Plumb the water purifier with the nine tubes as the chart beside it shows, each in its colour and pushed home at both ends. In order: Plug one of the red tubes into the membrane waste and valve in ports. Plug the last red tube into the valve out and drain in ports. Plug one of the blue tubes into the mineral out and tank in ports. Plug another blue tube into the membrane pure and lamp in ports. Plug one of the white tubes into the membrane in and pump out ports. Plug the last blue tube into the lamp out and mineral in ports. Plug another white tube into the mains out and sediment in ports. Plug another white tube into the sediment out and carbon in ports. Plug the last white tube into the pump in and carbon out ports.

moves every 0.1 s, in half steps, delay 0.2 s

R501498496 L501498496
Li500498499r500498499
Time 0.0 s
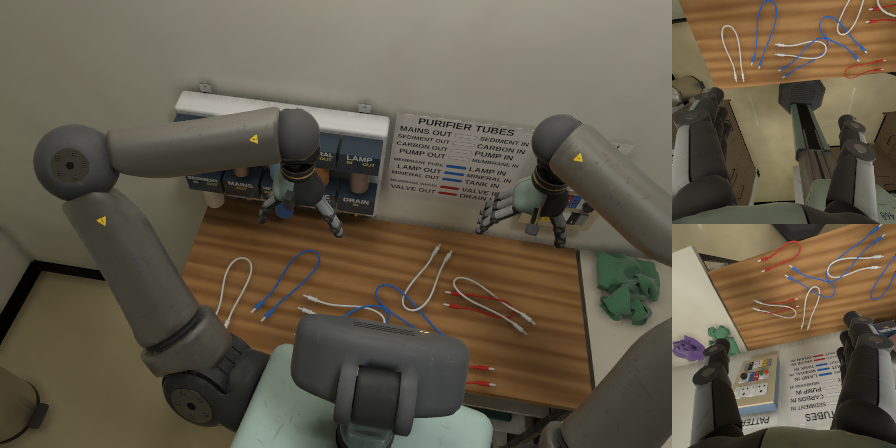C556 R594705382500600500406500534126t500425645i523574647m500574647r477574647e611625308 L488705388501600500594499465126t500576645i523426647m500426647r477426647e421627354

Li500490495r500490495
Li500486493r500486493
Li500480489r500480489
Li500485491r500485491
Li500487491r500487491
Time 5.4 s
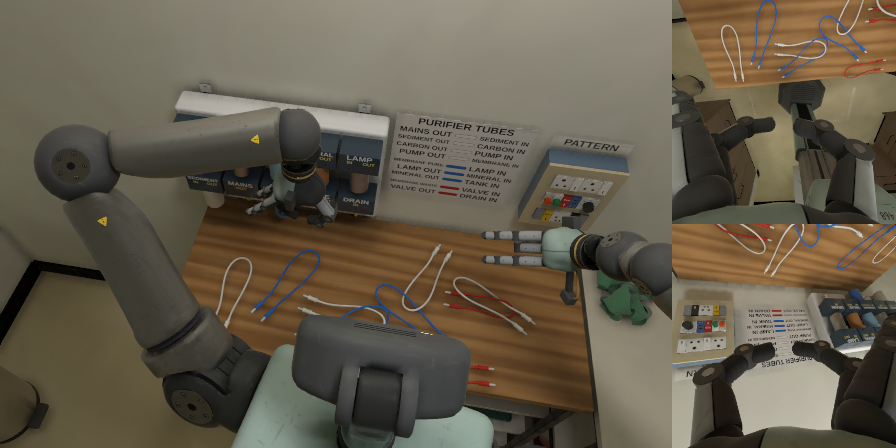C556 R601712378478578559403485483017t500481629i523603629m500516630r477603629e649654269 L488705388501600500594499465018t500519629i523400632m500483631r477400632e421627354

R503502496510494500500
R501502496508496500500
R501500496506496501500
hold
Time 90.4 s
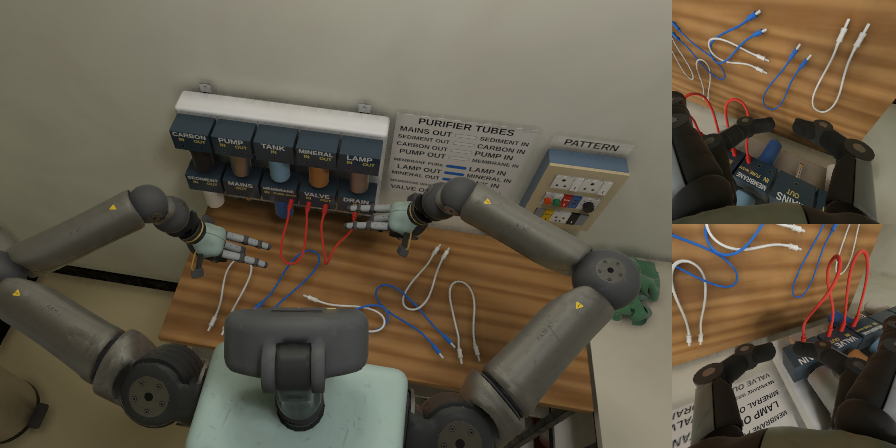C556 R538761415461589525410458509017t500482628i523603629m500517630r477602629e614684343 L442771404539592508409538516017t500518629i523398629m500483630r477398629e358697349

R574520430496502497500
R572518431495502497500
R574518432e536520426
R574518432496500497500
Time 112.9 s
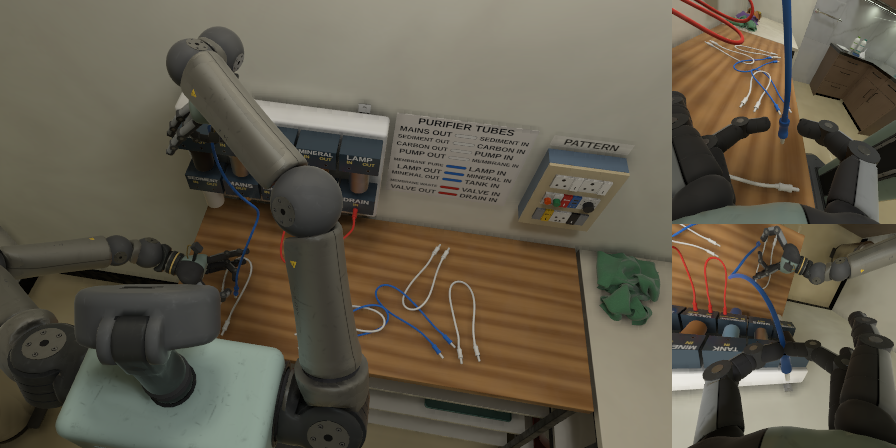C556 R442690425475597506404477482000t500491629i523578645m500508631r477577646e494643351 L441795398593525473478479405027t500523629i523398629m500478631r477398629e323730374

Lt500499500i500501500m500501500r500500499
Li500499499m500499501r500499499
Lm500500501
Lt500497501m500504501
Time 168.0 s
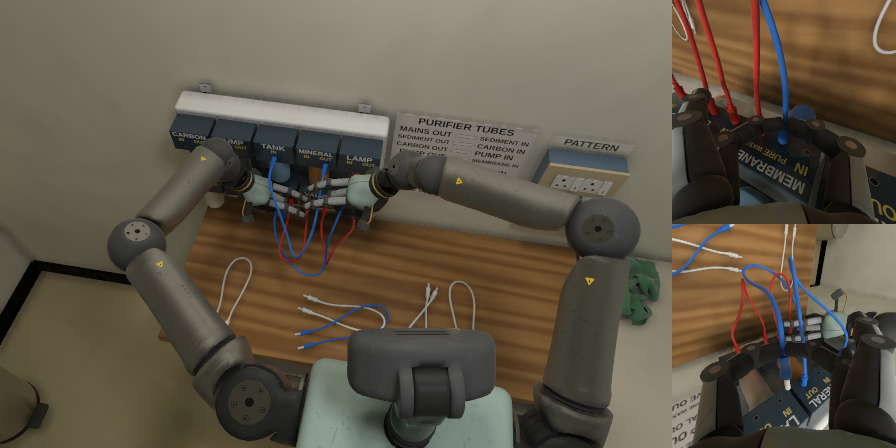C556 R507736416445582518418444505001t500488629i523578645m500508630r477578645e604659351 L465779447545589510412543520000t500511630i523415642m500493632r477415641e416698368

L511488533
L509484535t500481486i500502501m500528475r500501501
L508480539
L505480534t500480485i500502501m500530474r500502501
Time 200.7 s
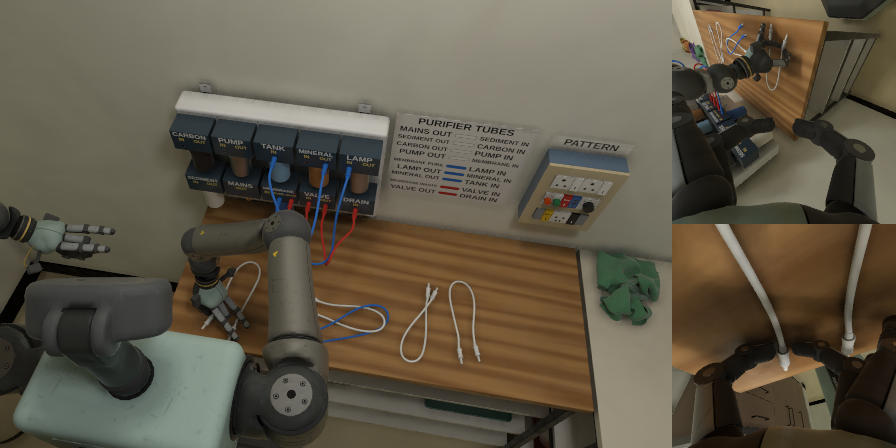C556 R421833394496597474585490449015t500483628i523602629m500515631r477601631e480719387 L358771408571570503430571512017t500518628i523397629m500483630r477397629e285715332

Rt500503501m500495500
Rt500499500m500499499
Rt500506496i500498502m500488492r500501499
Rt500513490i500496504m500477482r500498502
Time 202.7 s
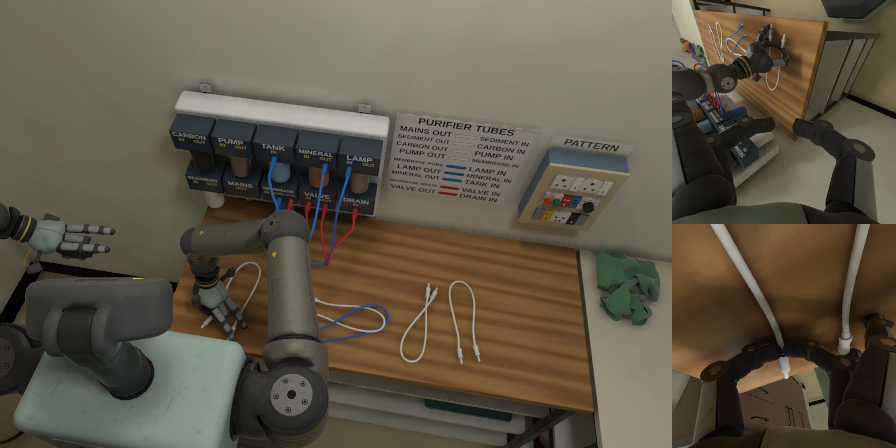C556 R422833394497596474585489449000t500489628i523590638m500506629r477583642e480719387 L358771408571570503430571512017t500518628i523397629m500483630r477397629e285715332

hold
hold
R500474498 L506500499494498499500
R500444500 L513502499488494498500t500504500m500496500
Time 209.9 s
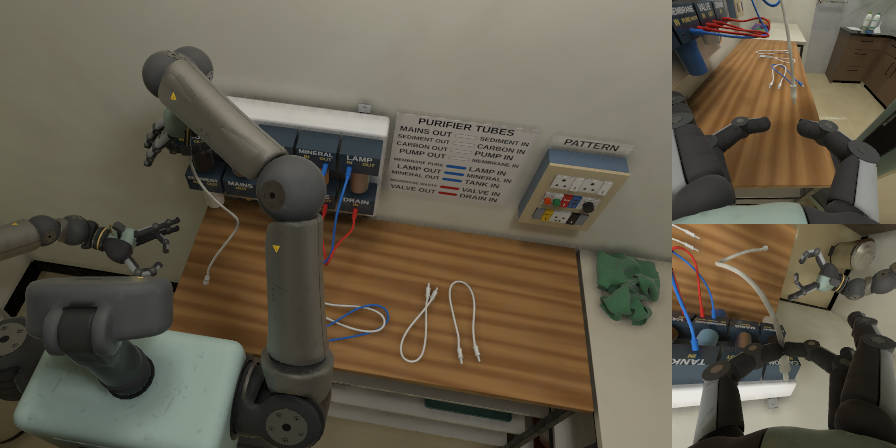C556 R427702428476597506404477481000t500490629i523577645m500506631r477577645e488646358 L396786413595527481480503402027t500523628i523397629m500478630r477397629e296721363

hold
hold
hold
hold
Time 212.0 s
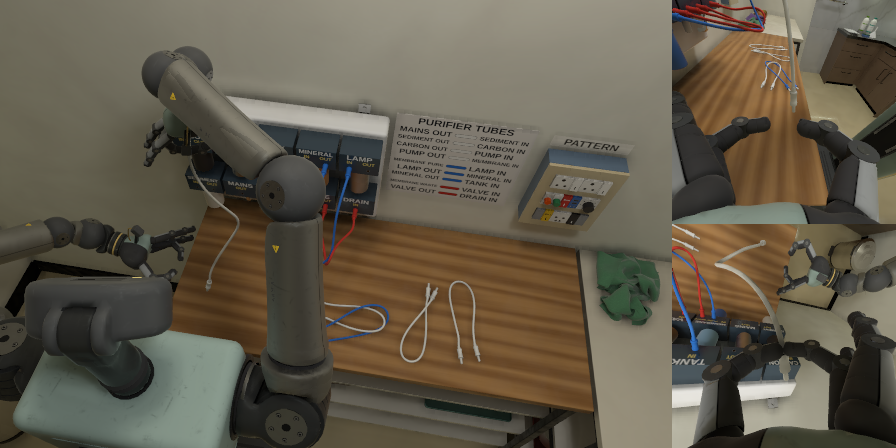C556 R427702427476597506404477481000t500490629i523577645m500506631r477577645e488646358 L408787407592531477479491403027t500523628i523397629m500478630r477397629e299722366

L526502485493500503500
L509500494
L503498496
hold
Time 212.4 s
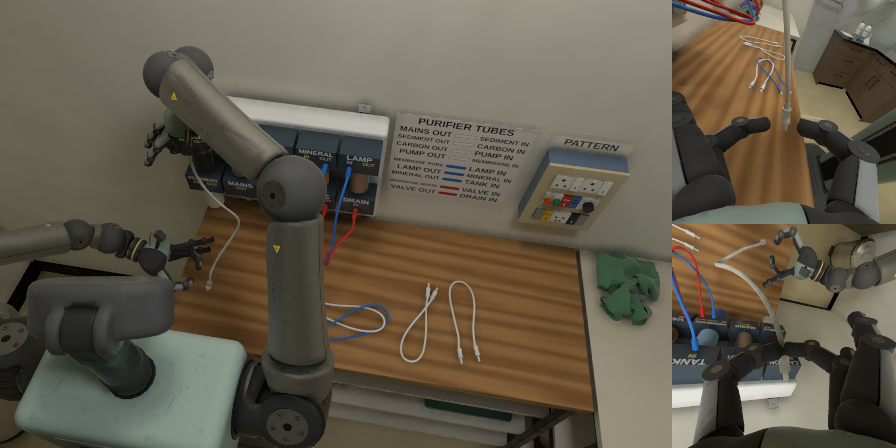C556 R427702428475597506404477481000t500490629i523577645m500506631r477577645e488646358 L418789403591532474479482404027t500523628i523397629m500478630r477397629e303724372

hold
hold
hold
hold
L498500498
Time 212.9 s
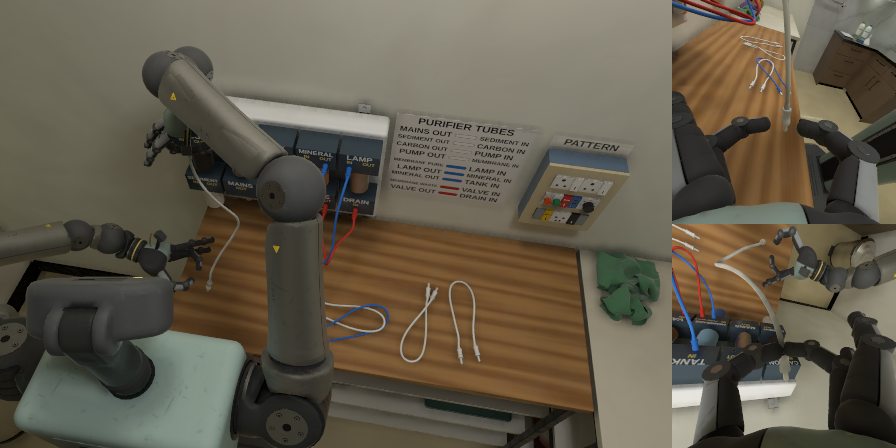C556 R427702428475597506404477481000t500490629i523577645m500506631r477577645e488646358 L418789403591532474479482404027t500523628i523397629m500478630r477397629e303724372

hold
L500498498
hold
L502498498
L514500493500500502500
L534504485500502502500
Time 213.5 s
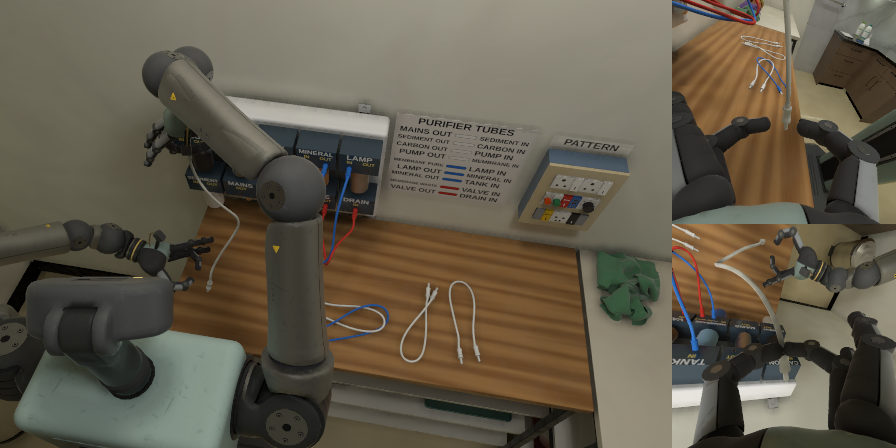C556 R427702428475597506404477481000t500490629i523577645m500506631r477577645e488646358 L417789403591532474479482404027t500523628i523397629m500478630r477397629e303724372

L543506482
L538506485
L527506489t500498500m500501500
L518504492t500496500i500501501m500504499r500502502
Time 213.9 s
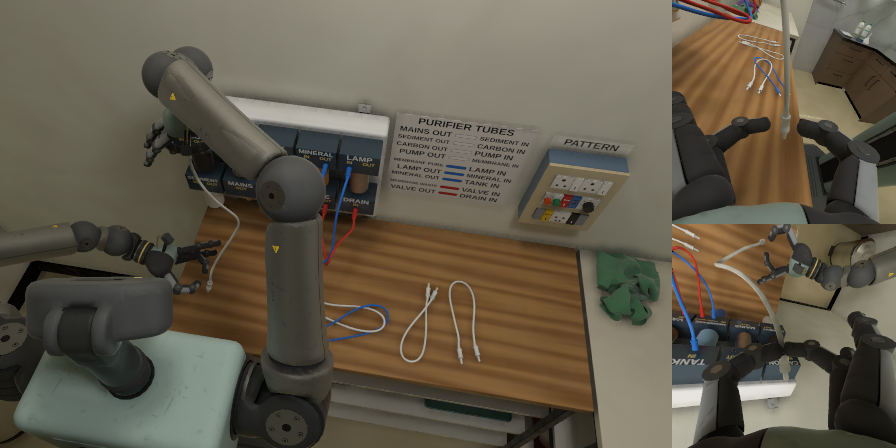C556 R427702428476597506404477481000t500490629i523577645m500506631r477577645e488646358 L423790401591533473478482404027t500523628i523397629m500478630r477397629e305726375

L509500494t500499500i500500499m500501500r500500501
Lt500499500i500501500m500502499
Lt500501501i500499499m500500501
L502500498t500500501i500498498m500501501
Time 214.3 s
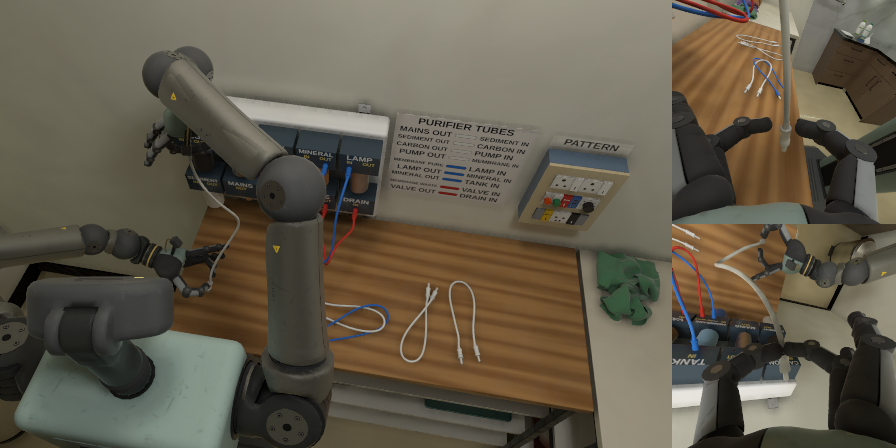C556 R427702428476597506404477481000t500490629i523577645m500506631r477577645e488646358 L427791400591533473478482404023t500521628i523398629m500480630r477398629e307727376

Lt500496501m500504501
Lt500495500m500505500
Li500497497m500505500
Lt500496500m500505500
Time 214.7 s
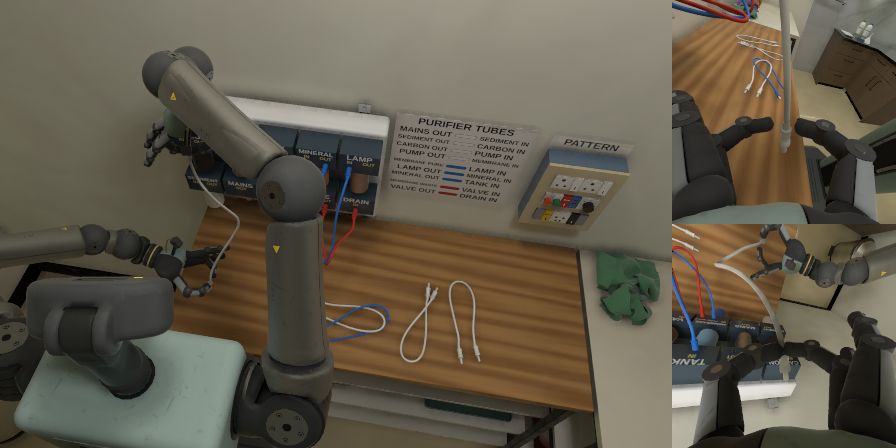C556 R427702428476597506404477481000t500490629i523577645m500506631r477577645e488646358 L427791400591533473478482404019t500520629i523401632m500482631r477398629e307727377

Lt500497500m500505500
Lt500497500m500505500
Lt500496500m500505500
Lt500496500m500505500
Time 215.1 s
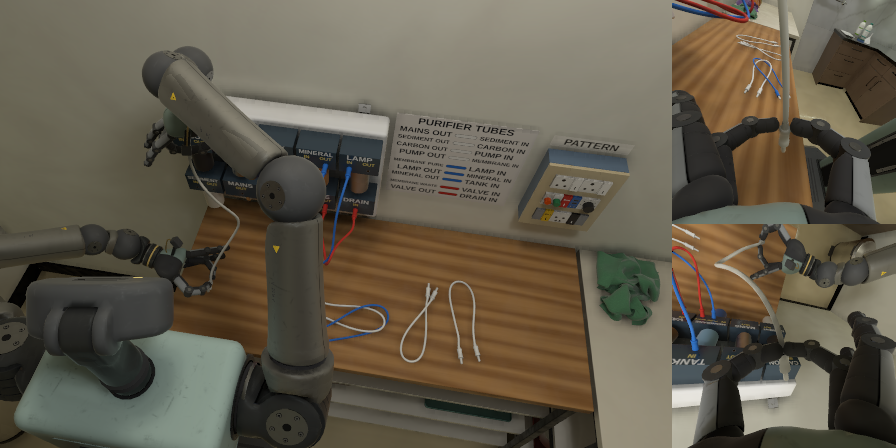C556 R427702428476597506404477481000t500490629i523577645m500506631r477577645e488646358 L427791400591533473478482404009t500515630i523401632m500488631r477398629e307727377

Lt500495499m500505499
Lt500494496i500498498m500510494r500502502
Lt500489492i500501501m500518488r500506505
Lt500487491i500504503m500520486r500506505
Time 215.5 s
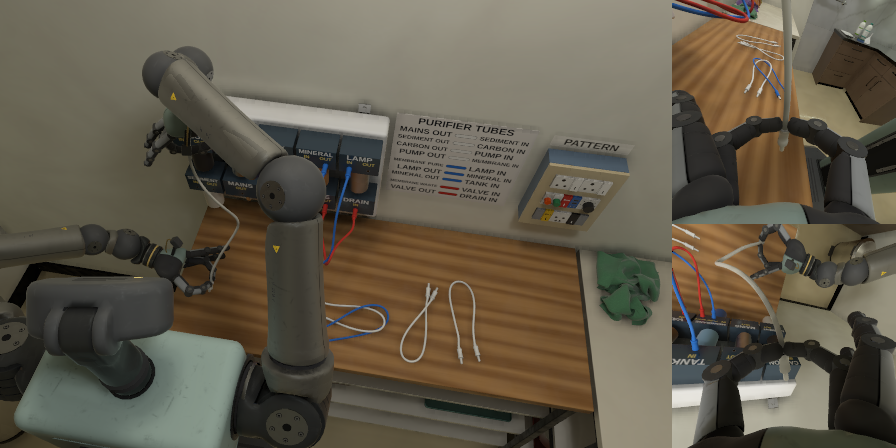C556 R427702428475597506404477481000t500490629i523577645m500506631r477577645e488646358 L427791400591533473478482404004t500513630i523401632m500491632r477398629e307727377

Lt500489493i500506505m500517489r500506505
Lt500490494i500506505m500516490r500506505
Li500507505r500506505
Li500504503r500506504
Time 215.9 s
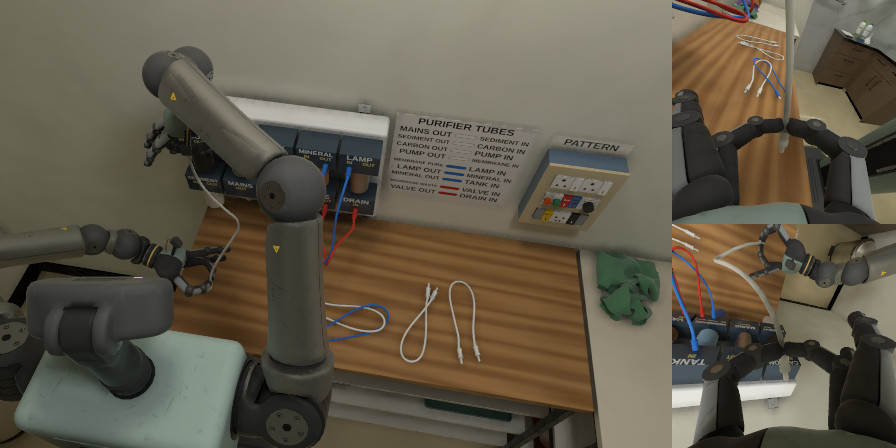C556 R427702428475597506404477481000t500490629i523577645m500506631r477577645e488646358 L427791400591533473478482404001t500512629i523406636m500493630r477404635e307727377

hold
Lr500503502
Lr500505503
hold
hold
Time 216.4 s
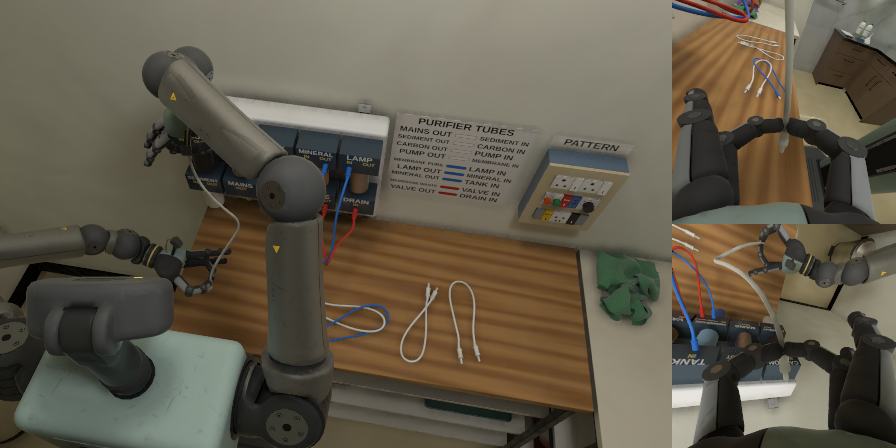C556 R427702428475597506404477481000t500490629i523577645m500506631r477577645e488646358 L427791400591533473478482404001t500512629i523411640m500493631r477411640e307727377

hold
Lr500502501
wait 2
R511504494500502500500 L496490507508504502500r500502501
R520510492 L490478516517510506500
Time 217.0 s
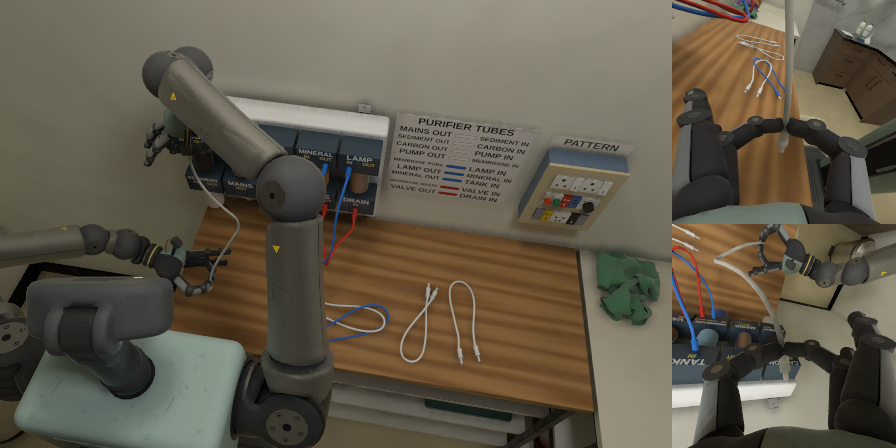C556 R427702428475597506404477481000t500490629i523577645m500506631r477577645e488646358 L427791400591533473478482404001t500512629i523411640m500493631r477416643e307727377

R528514492500504502500 L486470526523516507500
R534520493500506502500 L485464532529520508500
R536522493500504500500 L485464534531520509500
R537520491500504500500 L483462533531520507500e512454519
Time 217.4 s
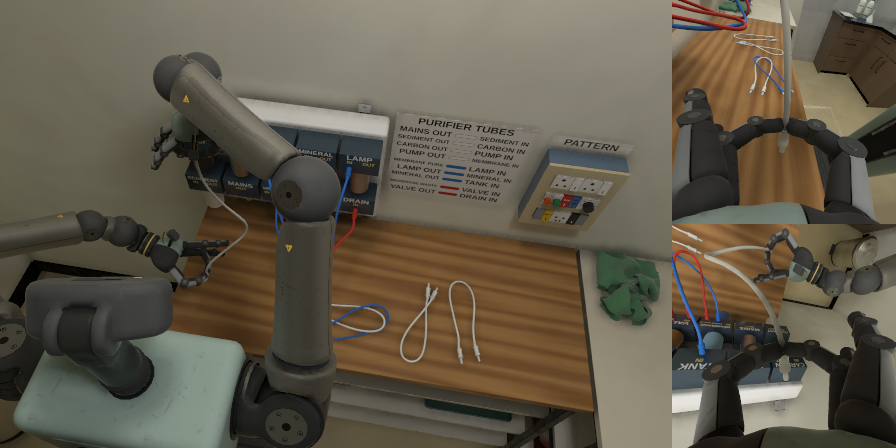C556 R432704427475597507404476484000t500490629i523577645m500506631r477577645e493647359 L424787404587540470470494405001t500512629i523411640m500493631r477418644e307723378

R535520491500506500500 L480462535531520507500e515454517
R535520491500506500500 L483462533531520509500e517456518
R535520491500504500500 L489464534531520509500e520458521
R535520491500504500500 L493464535531520509500e522456521
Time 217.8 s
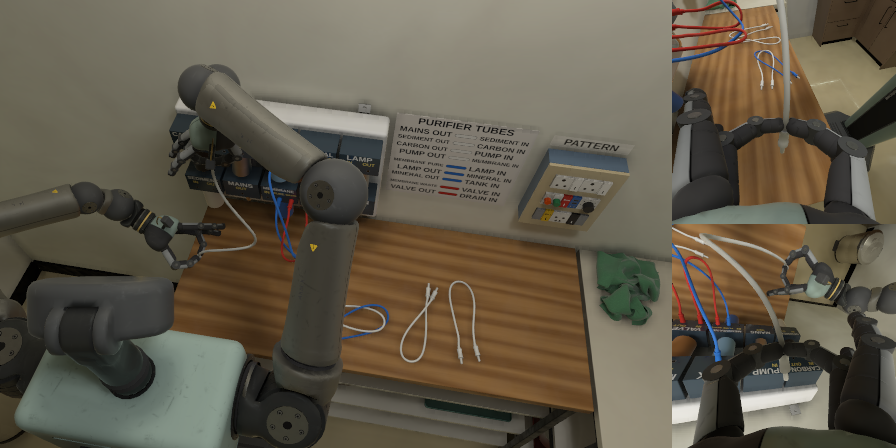C556 R439709426475597508404477488000t500490629i523577645m500507631r477577645e503649359 L420779412580552469456514411001t500512629i523411640m500493631r477418644e309713381

R536520493500504500500 L497464534531518509500e529454518
R536522493498506500500 L503466533531518509500
R537520491500506500500 L507466536531520509500
R535520491500504500500 L511466537531520509500
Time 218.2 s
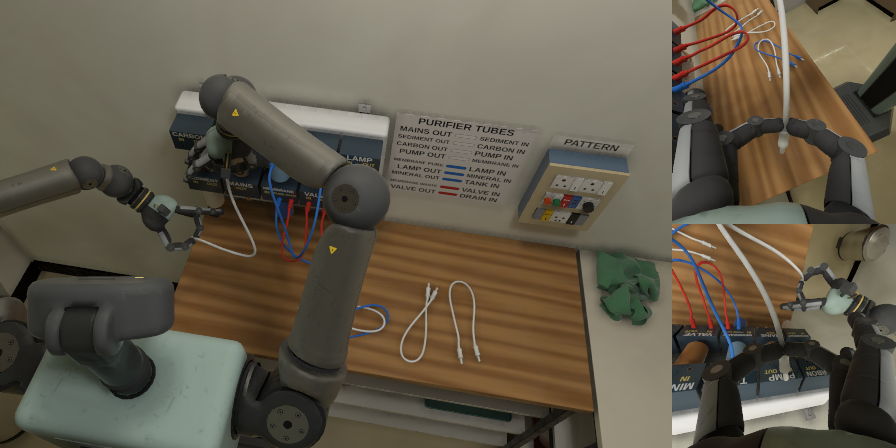C556 R446714425476597509403476491000t500490629i523577645m500507631r477577645e511651359 L418771420572564472443530424001t500512629i523411640m500493631r477418644e313704384

R535520491500504500500 L517470534531520509500
R535522491500506500500 L522474531531520509500
R534520493500506500500 L528482524529518508500
R534520493500504500500 L533488517531520507500
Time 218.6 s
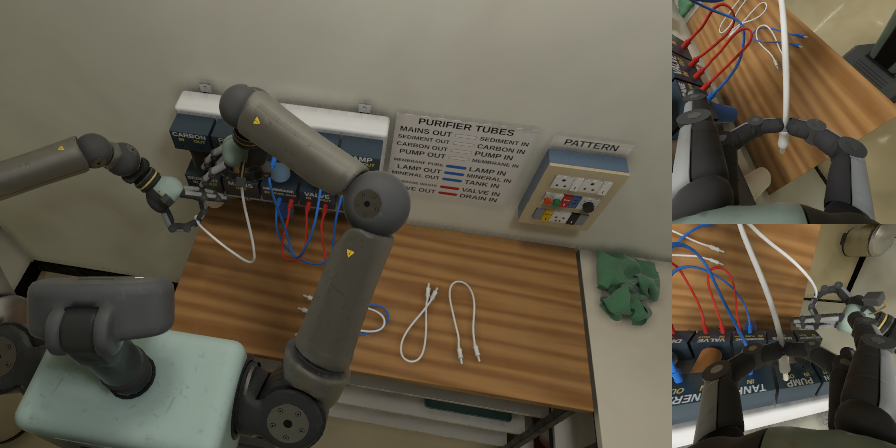C556 R454719424476597509403477495000t500490629i523577645m500507631r477577645e519654358 L421765429563574477430542442001t500512629i523411640m500493631r477418644e321695389

R534520493500504500500e526508493 L539498508531520507500
R535520491500506500500 L545510499531518509500
R535520491 L556522487531518507500
R534520493500504500500 L562532478531520507500e549490520
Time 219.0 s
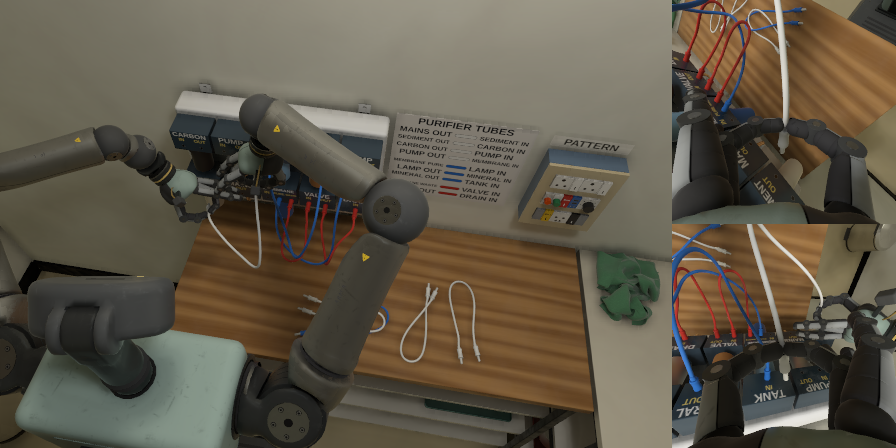C556 R461724423476597510403477498000t500490629i523577645m500507631r477577645e526657357 L428764433556582486420549464001t500512629i523411640m500493631r477418644e329688392

R534520493500506500500 L563538474531520507500e555490522
R534522493500506500500 L565540473531518507500t500489493m500518488r500501500
R532520492500504500500 L566542477531518507500t500487491m500521485
R532520492500504500500 L566540489529518506500t500490494i500501500m500516490r500502501
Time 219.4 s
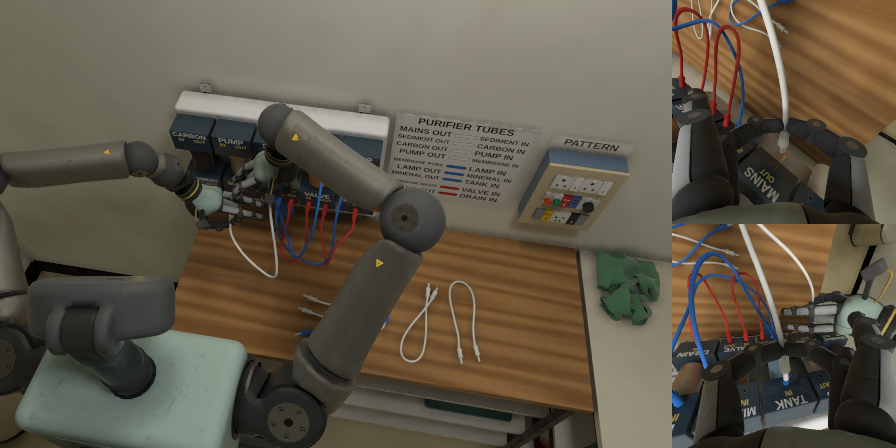C556 R469729422477597511403476502000t500490629i523577645m500507631r477577645e532659355 L441772429550587498414549488001t500512629i523411640m500493631r477418644e339685397

R532520492500506500500 L558536524523516505500t500489493m500518488r500503501
R532520492500506500500 L551530558520512504500e576510518
R524514495 L532518562512506502500i500504502
R515508497500502500500 L513504548t500487491i500506503m500521485
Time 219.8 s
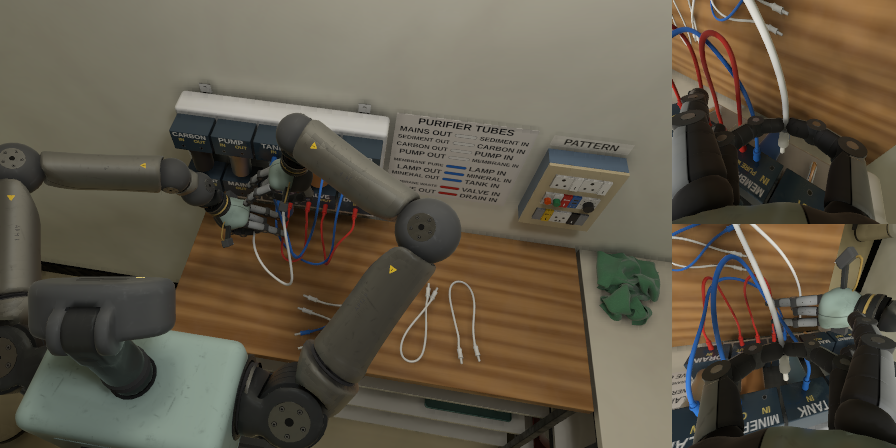C556 R476734421477597512403476506000t500490629i523577645m500507631r477577645e538663352 L455780432546588510411545509001t500512629i523413641m500493631r477421645e354687402

R505504495 L501500525i500506503m500520486r500501501
L498498508t500490494i500506503m500516490
Li500505502
hold
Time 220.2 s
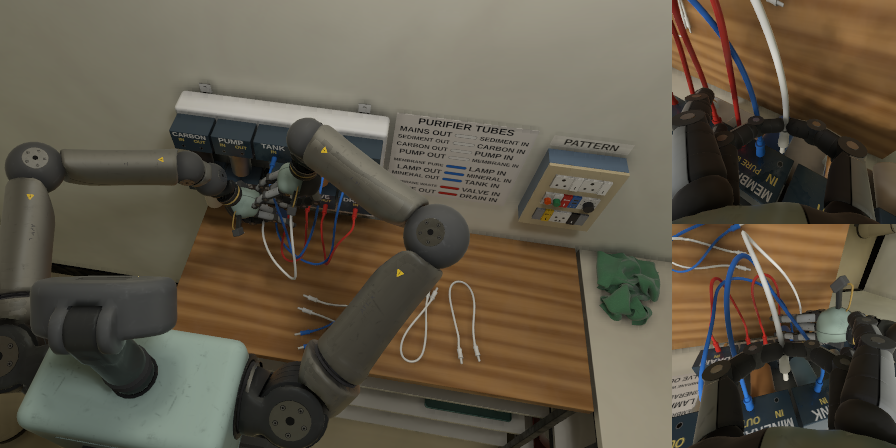C556 R480736421477597513403476507000t500490629i523577645m500507631r477577645e541665351 L459782441545588512411544512001t500512629i523418643m500493631r477422645e362688403

hold
hold
hold
R498498498
R496498499 L496498497
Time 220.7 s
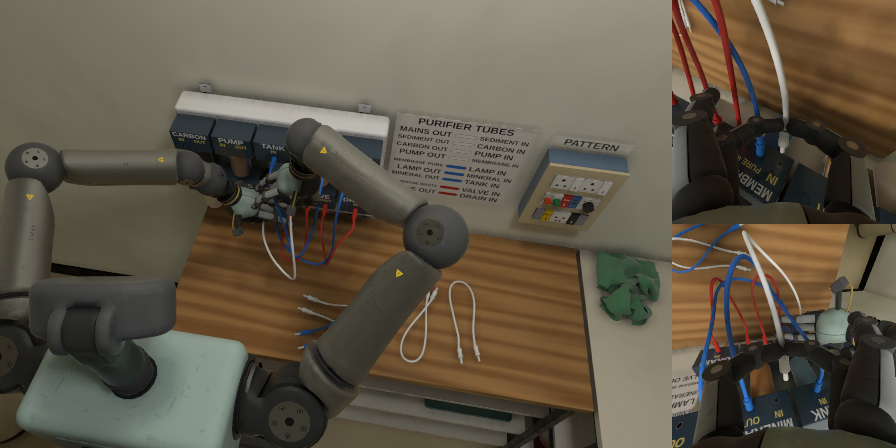C556 R479736421477597513403476507000t500490629i523577645m500507631r477577645e541665351 L459782442546588512411544512001t500512629i523423645m500493631r477423646e362689403

R494498499 L495496497
hold
hold
hold
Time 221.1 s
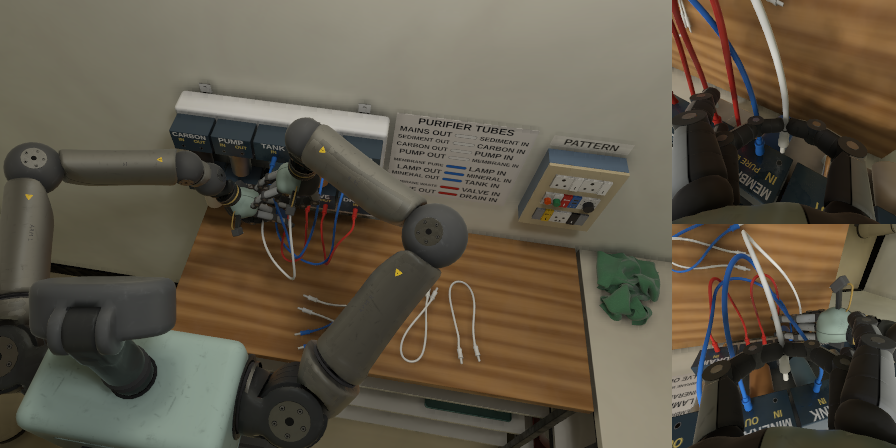C556 R479736421477597513403476508000t500490629i523577645m500507631r477577645e541665351 L458782441546588512411544512001t500512629i523423645m500493631r477423646e362688403

L501492513
L503488525
L501490523
L501498515
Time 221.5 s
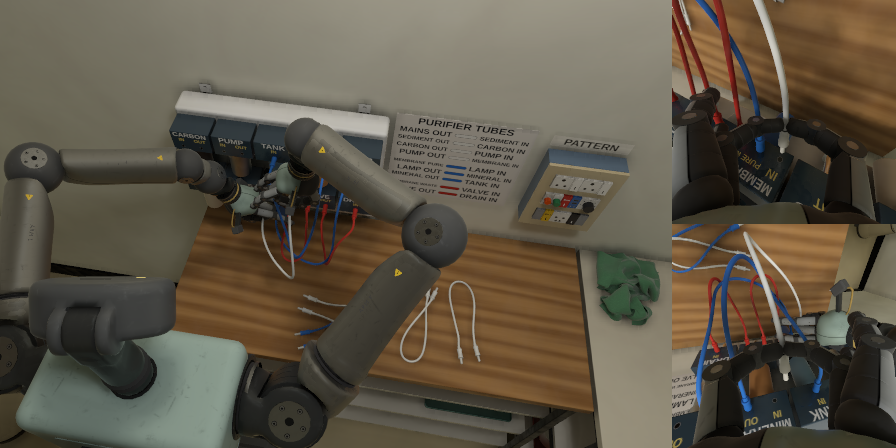C556 R479736421477597513403476507000t500490629i523577645m500507631r477577645e541665351 L458781444546588512411544512001t500512629i523423645m500493631r477423646e362688403

L502500511
L502500511500502500500
L498494510506510501500
L494488509510516502500
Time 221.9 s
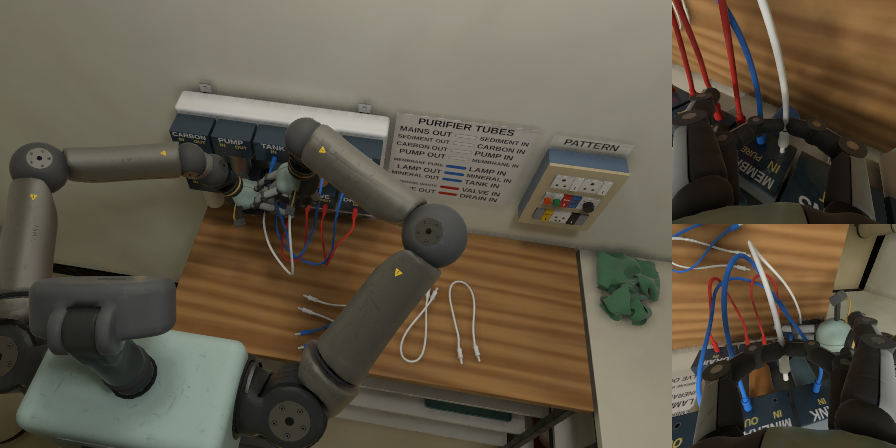C556 R479736421477597513403476507000t500490629i523577645m500507631r477577645e541665351 L459781447546588512411544512001t500512629i523423645m500493631r477423646e364689404

L496486511508512502500t500487491m500519486r500499499
R498498500 L499488516t500485490m500522483
L502488521t500483488m500525480
L504488521t500481486m500527477
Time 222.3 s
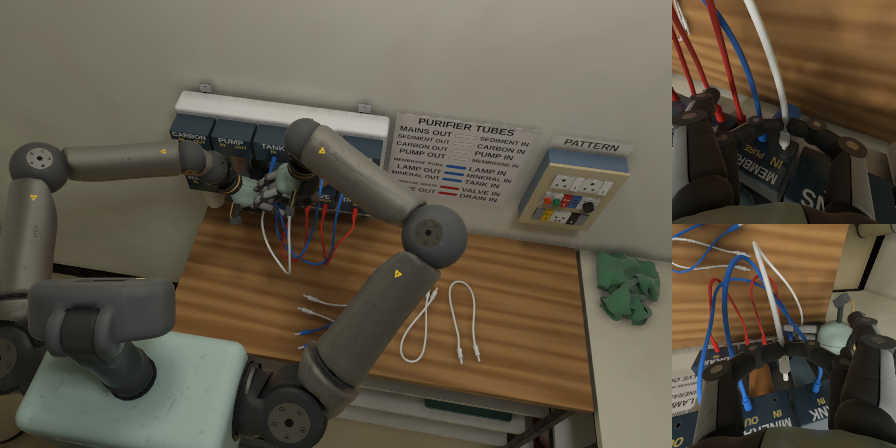C556 R479736420477597513403476507000t500490629i523577645m500507631r477577645e541665351 L458780448545589511412542521001t500512630i523423645m500493631r477423646e365688404

L503488515502500498500t500479484m500529474
Lt500479483m500530473
hold
hold
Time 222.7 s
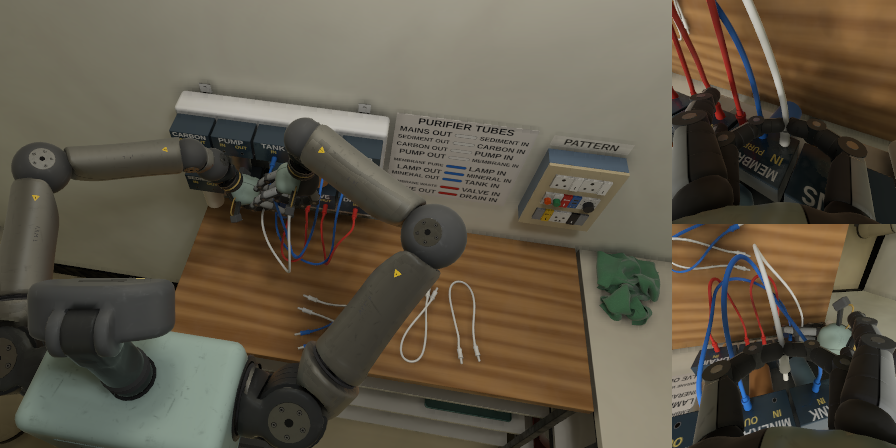C556 R479736421477597513403476507000t500490629i523577645m500507631r477577645e541665351 L458779449545589510412542521000t500512630i523423645m500494631r477422645e366688404

hold
L504494519
L507498526
L506494530
L507492534
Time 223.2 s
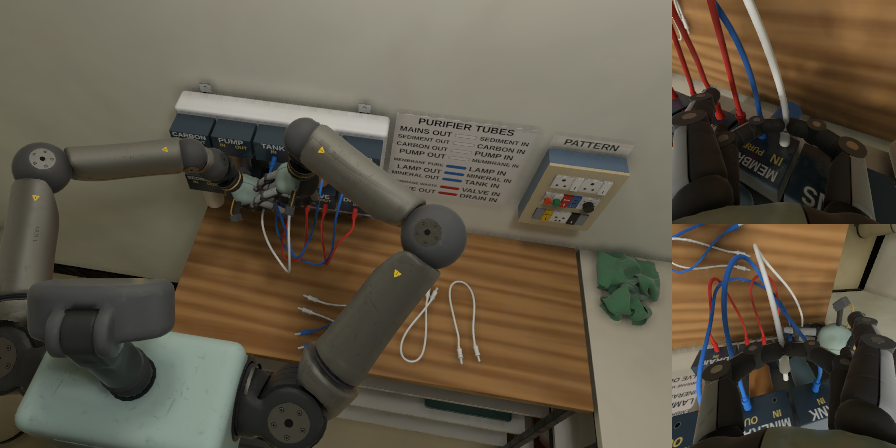C556 R479736421477597513403476507000t500490629i523577645m500507631r477577645e541665352 L458780449545589510412542521000t500512629i523423645m500494631r477422645e366689404

L504488540
L503484544
L501480545e511490498
L500476547e509488498
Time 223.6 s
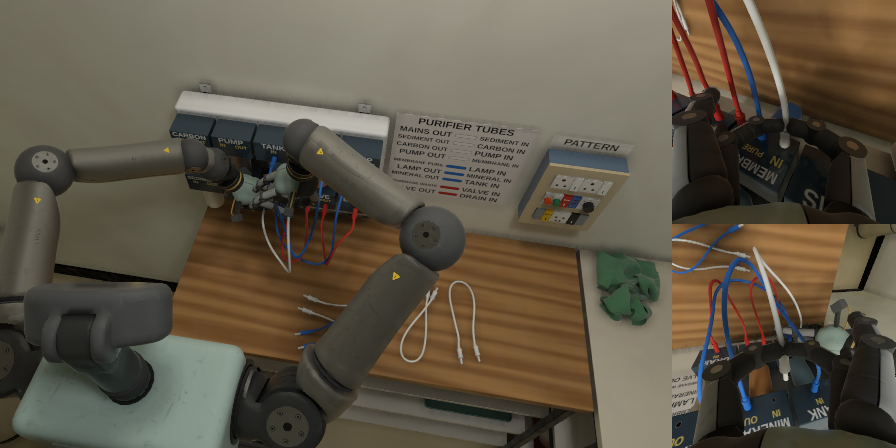C556 R478735420477597513403476507000t500490629i523577645m500507631r477577645e540665352 L459780450545589509412542521000t500511629i523423645m500494630r477422645e367689404

Le509490498
L501484535
L501490515
L499494494
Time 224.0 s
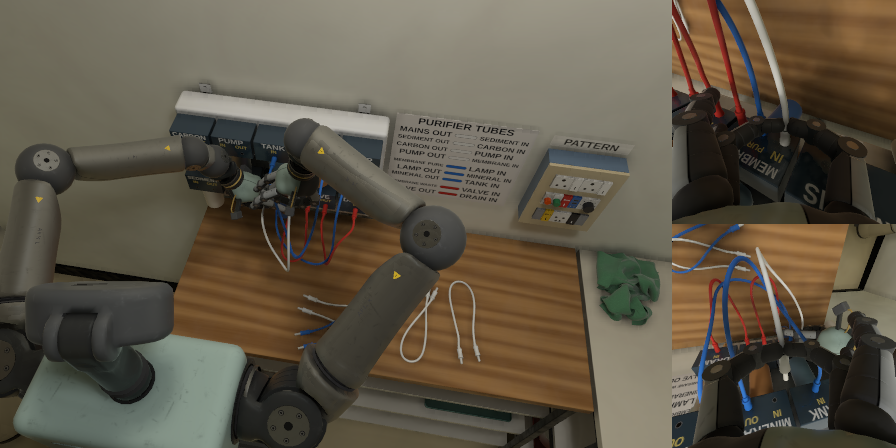C556 R479736420477597513403476507000t500490629i523577645m500507631r477577645e541665352 L459779451545589509412542522000t500512630i523423645m500494630r477422645e368688404

L498496489
L498496489
hold
hold
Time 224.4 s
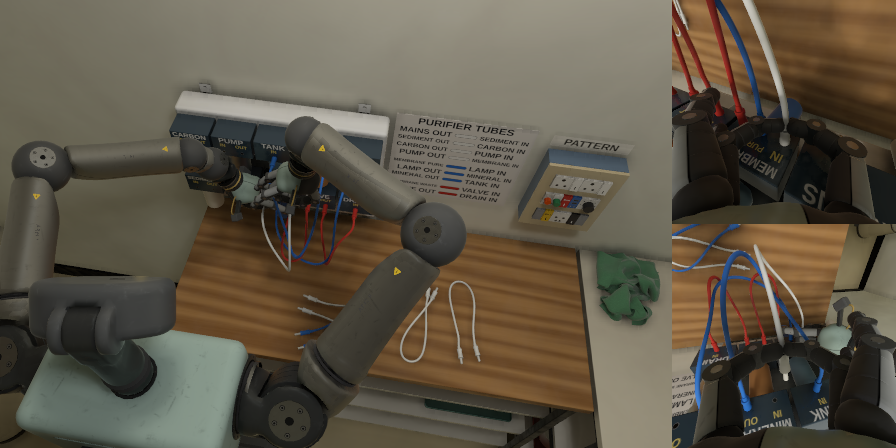C556 R479736422477597512403476508000t500490629i523577645m500507631r477577645e541665352 L459780451545588512412543521000t500512629i523423645m500494630r477422645e365687404

hold
hold
L499498496
hold
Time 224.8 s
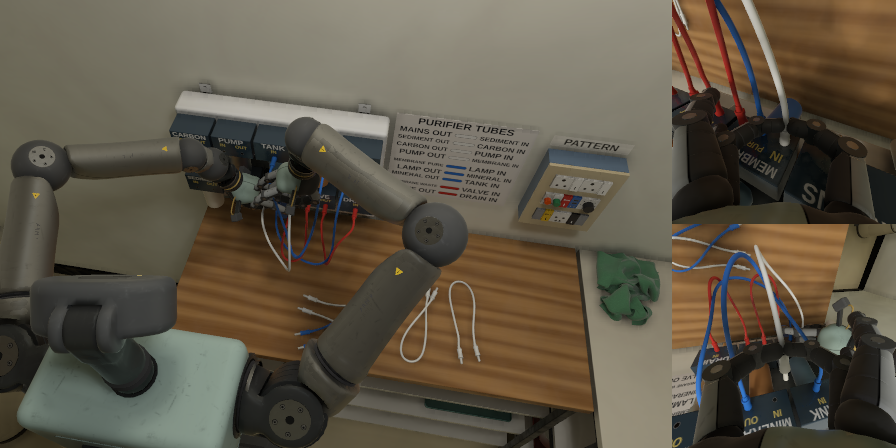C556 R479736421477597513403476507000t500490629i523577645m500507631r477577645e541665351 L458779451545588512412542521000t500512630i523423645m500494631r477422645e365687404

L497496495
hold
L498498498
hold
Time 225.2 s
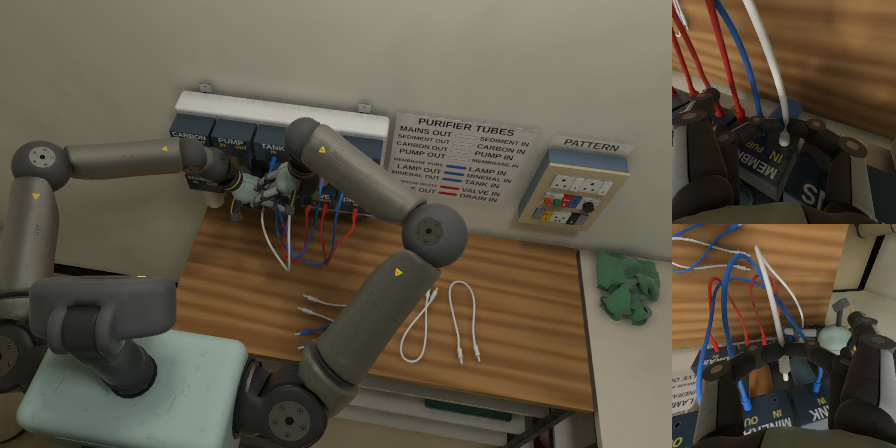C556 R479736421477597513403476507000t500490629i523577645m500507631r477577645e541665351 L458780451545588512412542521000t500512630i523423645m500494631r477422645e365688403

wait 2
Lt500478483
Lt500481485i500497499m500527477r500497499
Lt500490492i500488494m500514489r500488493
Lt500501498i500479487m500497498r500483490
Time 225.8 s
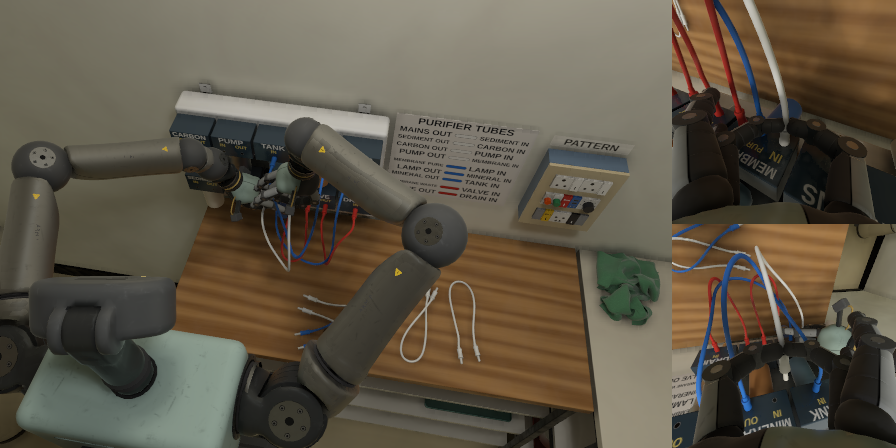C556 R479736421477597513403476507000t500490629i523577645m500507631r477577645e541665351 L458780451545588512412542521000t500512630i523422645m500494631r477422645e365688404

Lt500504500m500492500
Lt500505499i500487491m500492500r500488492
Lt500504500i500492494m500493501r500490493
Lm500498501
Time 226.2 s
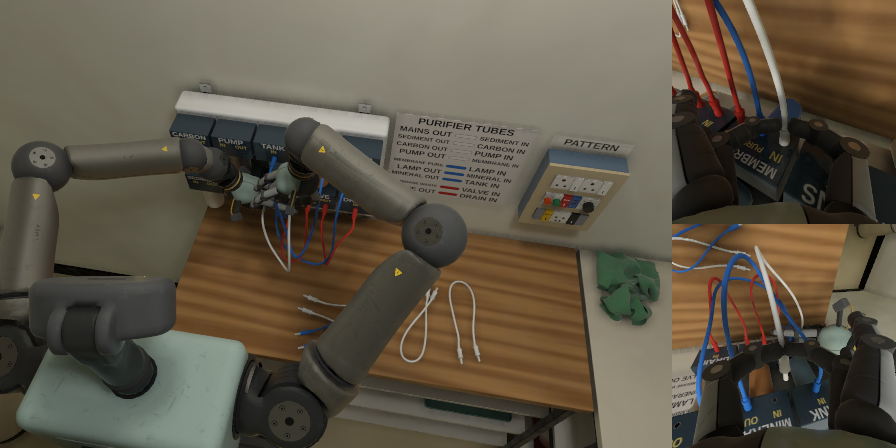C556 R479736421477597513403476507000t500490629i523577645m500507631r477577645e541665351 L458780451546588512412542522007t500514629i523403634m500489630r477406636e365688404

Lt500501500
L490484490t500502500m500498500
L478462479
L454448476
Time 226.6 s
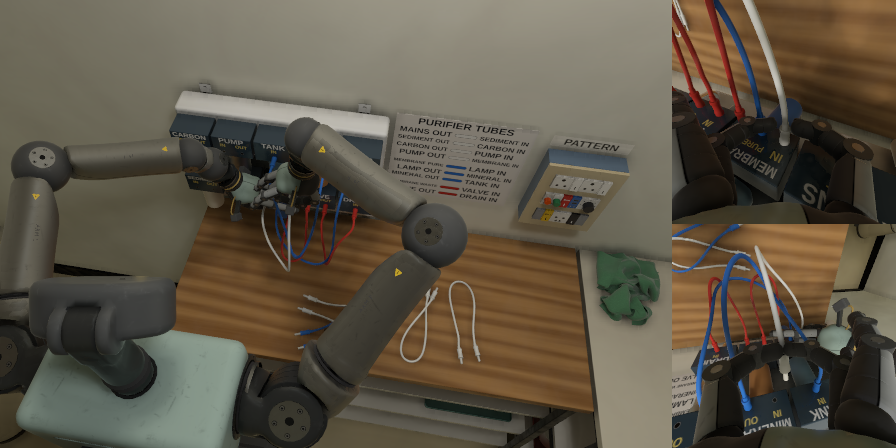C556 R479736421477597513403476507000t500490629i523577645m500507631r477577645e541665351 L458779451545588512412542522014t500517629i523398629m500485631r477399630e365688404

L429448479
L414452480e426470472
L410458481e423474468
L411464475498500498500e418486464
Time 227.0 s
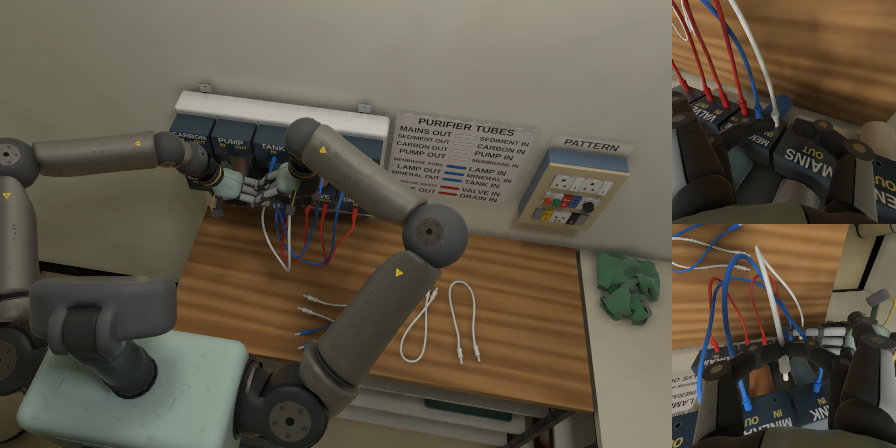C556 R479736421477597513403476507000t500490629i523577645m500507631r477577645e541665351 L447769446546588512412543522018t500518629i523398629m500483631r477399630e354682400

L411470465495500495500e409498458
R486488499 L413478455496500491500e404510453
R465472501500502500500 L415482449494500489500e401518447
R440460504498504500500 L416484444493500486500e404524439
